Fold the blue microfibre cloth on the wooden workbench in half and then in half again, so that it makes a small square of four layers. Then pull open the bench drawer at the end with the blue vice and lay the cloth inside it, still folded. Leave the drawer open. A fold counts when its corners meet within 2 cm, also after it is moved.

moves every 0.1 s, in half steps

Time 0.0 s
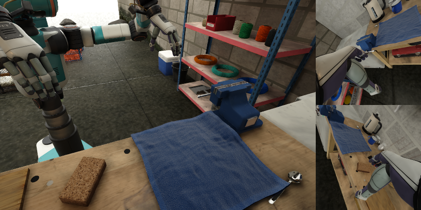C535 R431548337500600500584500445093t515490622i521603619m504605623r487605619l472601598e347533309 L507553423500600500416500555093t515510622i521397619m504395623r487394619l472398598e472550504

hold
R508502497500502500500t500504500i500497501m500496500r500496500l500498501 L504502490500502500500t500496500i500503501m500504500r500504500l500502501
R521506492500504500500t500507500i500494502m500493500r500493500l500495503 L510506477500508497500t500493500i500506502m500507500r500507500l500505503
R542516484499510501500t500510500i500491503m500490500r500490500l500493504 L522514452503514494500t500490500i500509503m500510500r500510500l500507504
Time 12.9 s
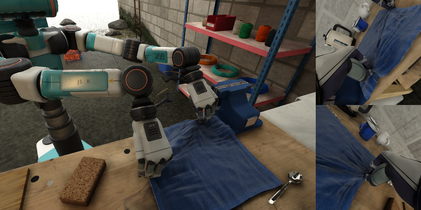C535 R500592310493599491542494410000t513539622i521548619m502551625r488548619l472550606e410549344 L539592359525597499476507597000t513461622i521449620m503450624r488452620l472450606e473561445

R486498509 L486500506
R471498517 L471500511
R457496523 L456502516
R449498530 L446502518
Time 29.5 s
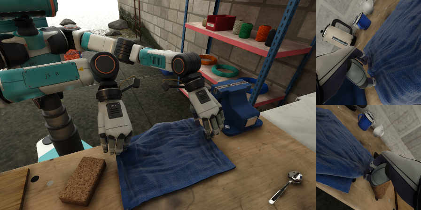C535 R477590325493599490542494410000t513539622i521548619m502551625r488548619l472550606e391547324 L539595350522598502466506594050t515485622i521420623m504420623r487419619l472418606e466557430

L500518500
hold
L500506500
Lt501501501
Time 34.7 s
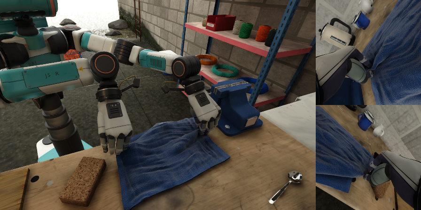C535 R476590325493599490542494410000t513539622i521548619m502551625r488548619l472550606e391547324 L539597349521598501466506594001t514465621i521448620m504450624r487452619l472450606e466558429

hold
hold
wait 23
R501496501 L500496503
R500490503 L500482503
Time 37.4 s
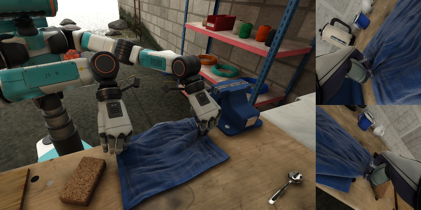C535 R477590325493599491542494410000t513539622i521548619m502551625r488548619l472550606e391547324 L539596350521598502466506594001t514464621i522448620m504449624r487452619l472450606e466558430

R500484506 L499470504
R498478509 L496458507
R497472516497500497500 L495452514497500500500
R494464522494502497500 L494446522494500503500
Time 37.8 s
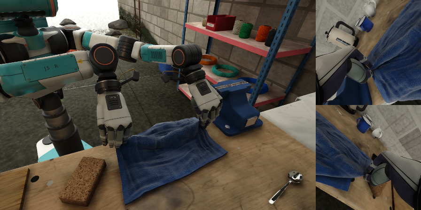C535 R476584327494599489542493410000t513539622i521548619m502551625r488548619l472550606e391545325 L538587352521598500466507594000t514464621i522448620m504449624r487452619l472450606e468555433

R490450529493502496500 L490436532489500506500
R488438535491502498500e506466511 L486428536486500506500
R485432538490504496500e504450514 L486428539486500506500
R484434542490504496500 L485430543486500506500
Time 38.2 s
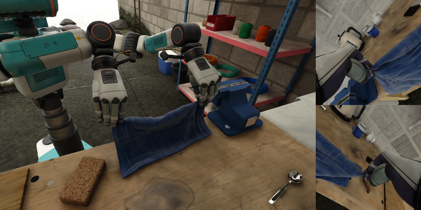C535 R474571335497598482540485409000t513539622i521548619m502551625r488548619l472550606e392537327 L536571360517598490465515592000t514463621i522448620m504449624r487452619l472450606e473555446

R480442549490502496500e500428524 L481440551486500506500
R478452558490502496500e499416531 L479452559485500508500
R474462565490504496500e499426534 L477462568486500509500
R472474567491504498500e502438537 L474472568488500508500
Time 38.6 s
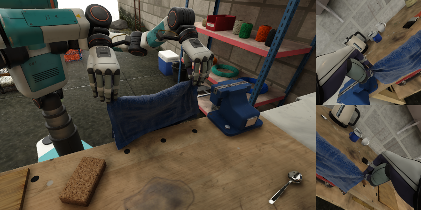C535 R468561348499597474537477410000t513539622i521548619m502551625r488548619l472550606e392521333 L531561373511597480464523590000t514463621i522448620m504449624r487452619l472450606e477558462

R477484552494502497500e500448533 L479484554490500505500e506516568
R485490535496500499500e497458527 L486490536493500505500
R492494515e498474517 L491494516
R497496503e499492504
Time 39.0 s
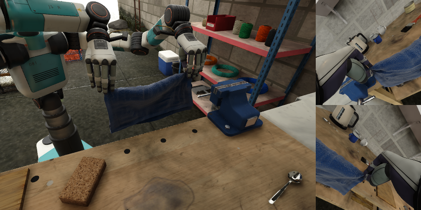C535 R466559354500596471537473411000t513540622i521548619m502551625r488548619l472550606e392512339 L528559379509597476463526589000t514463621i522448620m504449624r487452619l472450606e478560472

Re501502499
R500500500 L500500500
hold
hold
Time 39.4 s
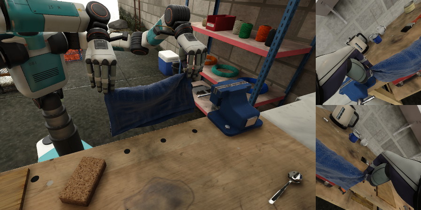C535 R466559354500596472537474411000t513540622i521548619m502551625r488548619l472550606e392512339 L528559379509597476463526589000t514463621i522448620m504449624r487452619l472450606e478560472

hold
hold
hold
hold
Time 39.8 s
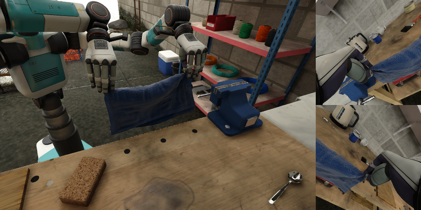C535 R466559354500596472537474411000t513540622i521548619m502551625r488548619l472550606e392512339 L528559379509597476463526589000t514463621i522448620m504449624r487452619l472450606e478560472

hold
hold
hold
hold
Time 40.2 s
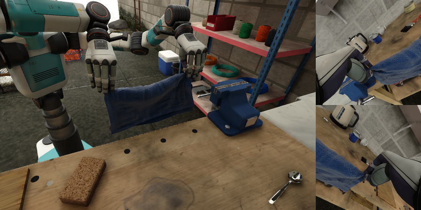C535 R466559354500596472537474411000t513540622i521548619m502551625r488548619l472550606e392512339 L528559379509597476463526589000t514463621i522448620m504449624r487452619l472450606e478560472

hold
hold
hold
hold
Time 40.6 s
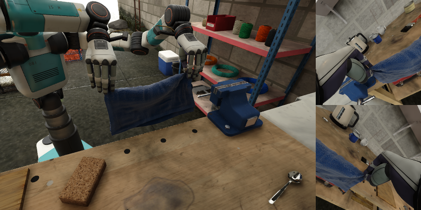C535 R466559354500596472537474411000t513540622i521548619m502551625r488548619l472550606e392512339 L528559379509597476463526589000t514463621i522448620m504449624r487452619l472450606e478560472

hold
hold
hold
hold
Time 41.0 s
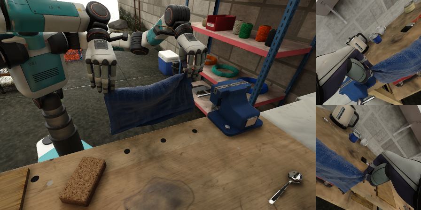C535 R466559354500596472537474411000t513540622i521548619m502551625r488548619l472550606e392512339 L528559379509597476463526589000t514463621i522448620m504449624r487452619l472450606e478560472

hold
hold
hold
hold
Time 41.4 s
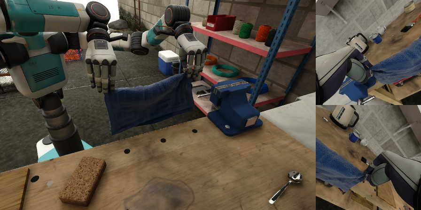C535 R466559354500596472537474411000t513540622i521548619m502551625r488548619l472550606e392512339 L528559379509597476463526589000t514463621i522448620m504449624r487452619l472450606e478560472

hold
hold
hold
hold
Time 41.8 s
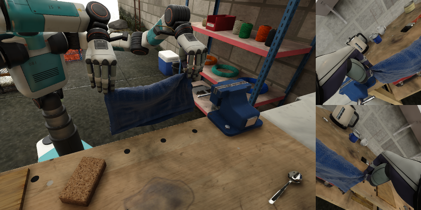C535 R466559354500596472537474411000t513540622i521548619m502551625r488548619l472550606e392512339 L528559379509597476463526589000t514463621i522448620m504449624r487452619l472450606e478560472

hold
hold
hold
R500514500e499494504 L500514497499500499500
R501530496e499488510 L501532496500500497500
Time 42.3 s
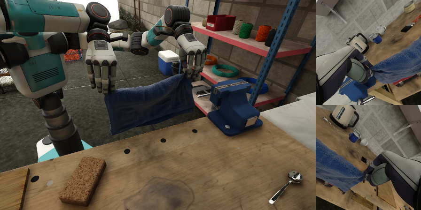C535 R466561354500596472537474411000t513540622i521548619m502551625r488548619l472550606e392512339 L528560379510596475463526589000t514463621i522448620m504449624r487452619l472450606e478561472

R504550490e502490510 L504554490501500496500
R507564480e506504503 L506562481498498493500
R516552458506500500500e501520484 L512550460497498492500
R525530436510500504500e492524474 L521532441497498492500
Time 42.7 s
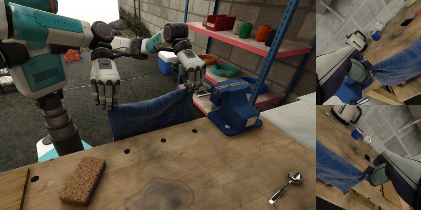C535 R468573349499596473537475410000t513540622i521548619m502551625r488548619l472550606e393513339 L530573374514596475464529589000t514463621i522448620m504449624r487452619l472450606e477567471

R529512423513500504500 L525514428498498490500
R529506423513500504500e490532469 L527508428498498490500
R526512429512500505500e497538473 L526512435498496490500
R525524434512500505500e503536481 L522524439500496492500
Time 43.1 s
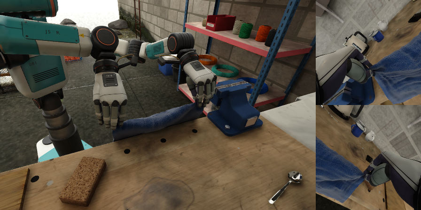C535 R475576332495598483537486408000t513540622i521548619m502551625r488548619l472550606e391520333 L536576358521594474464532588000t514463621i522447620m504449624r487452619l472450606e475565456

R522532442513500504500e506534487 L520532445501498493500
R520536448514500505500e507534490 L517536451501498493500
R520540451514500505500e511534494 L516540455502496491500
R516542455513500504500 L513540458
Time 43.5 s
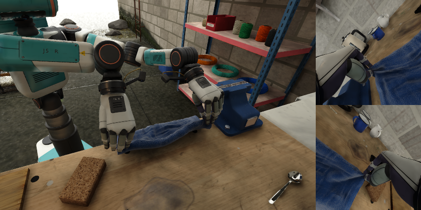C535 R480584321491599494538498407000t513540622i521548619m502551625r488548619l472550606e393527331 L541585347526593476464533587000t514463621i522447620m504449625r487452619l472450606e471564443

R511542464512500505500 L510540468
R509540473512500505500 L509540475500500497500
R509534481510500504500 L506536484
R506526487509500502500 L504526490
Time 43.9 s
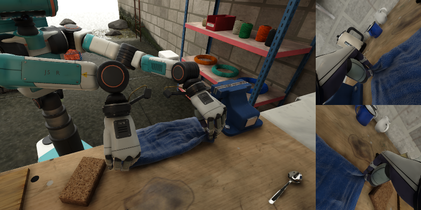C535 R482593314487599503537508408000t513540622i521548619m502551625r488548619l472550606e396535331 L543594341528593476464533587000t514463621i522447620m504449625r487452619l472450606e467564433

R504514496 L503514497
hold
hold
L500506500
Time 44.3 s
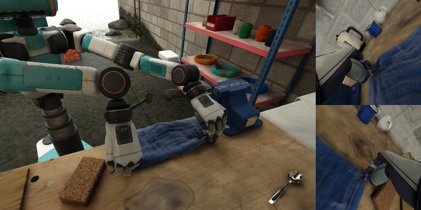C535 R482595314487599505537510408000t513540622i521548619m502551625r488548619l472550606e396536331 L543595341528593476464533587000t514463621i522447620m504449625r487452619l472450606e466564431

hold
hold
L500500500500500500500
hold
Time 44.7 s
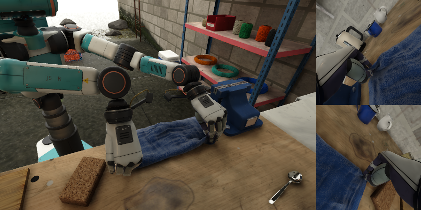C535 R483595313487599505537510408000t513540622i521548619m502551625r488548619l472550606e397536331 L544595340528593476464533587000t514463621i522447620m504449625r487452619l472450606e466564431

R497498500
hold
hold
R503500500 L501500501
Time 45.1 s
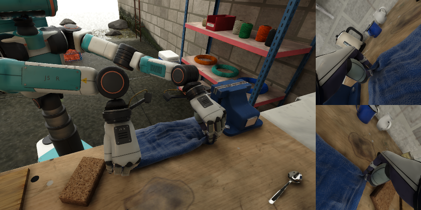C535 R482595313487599505537510408000t513540622i521548619m502551625r488548619l472550606e396536331 L543595340528593476465533587000t514463621i522447620m504449625r487452619l472450606e466564431

R503500500 L503498503
R501500501
Rt508538477i498483491m503486492r500501500l500501500 L500500500t506465481i498521490m501514492r500499500l500499500
R497498500t505522488i499497498m502500498r499510502l497508502 L499500499t503480491i499508497m500501498r499491502l498491502
